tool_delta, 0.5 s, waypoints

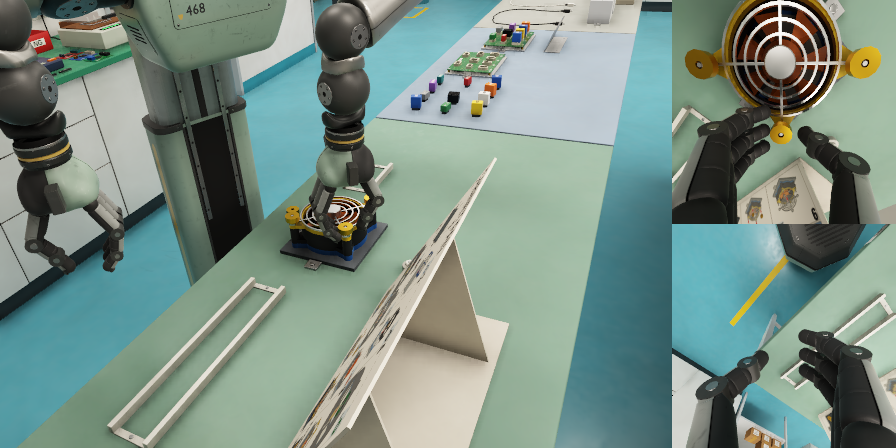R -370 411 592, 0 100 1, 93 0 37, 35, tips 0 -27 145, 23 25 147, 0 25 147, -23 24 147. L -19 494 761, -4 100 -1, 97 4 22, 31, tips 0 25 145, 23 -24 147, 0 -24 147, -23 -23 146. Base. Camera 573, -4 54 84, 100 8 0

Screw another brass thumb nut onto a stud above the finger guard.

R500500500500500500499t500500500i500500500m500500499r500500500 L500500500500496374501t500500500i500501499m500500500r500501499 B500501500
